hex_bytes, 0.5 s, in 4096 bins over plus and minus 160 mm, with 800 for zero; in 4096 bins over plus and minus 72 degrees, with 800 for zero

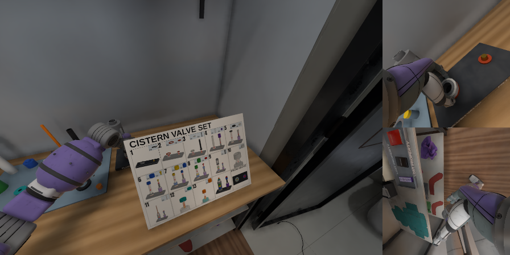R 115 661 -46, -96 12 26, 17 97 15, 96, tips 15 -12 123, 21 106 124, 4 106 125, -13 107 122. L -303 477 429, -2 100 0, 20 0 -98, 48, tips 16 -13 124, 24 -76 125, 7 -76 125, -10 -40 61. Base. Head 9 37. Camera 1337, 0 61 79, 100 0 0

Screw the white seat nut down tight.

8008008008008008000008008008008008008008008008008008008008047FE7F980F8078ABA8E8017E07F58008008007F68017FC8007EB7D1800800800800800
